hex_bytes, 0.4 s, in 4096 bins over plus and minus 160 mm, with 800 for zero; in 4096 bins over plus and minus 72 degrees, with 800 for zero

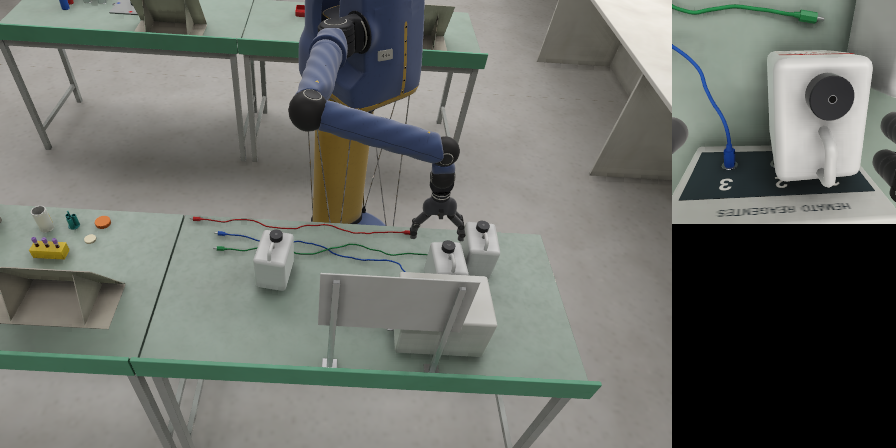R 421 1326 1226, 12 99 -2, 99 -12 -4, 139, tips 0 -82 176, 15 80 178, -15 80 178. Base. Camera 1577, 4 73 69, 100 -5 0

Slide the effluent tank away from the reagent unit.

8F0A34834884816801170800800800800800800800800800800800800
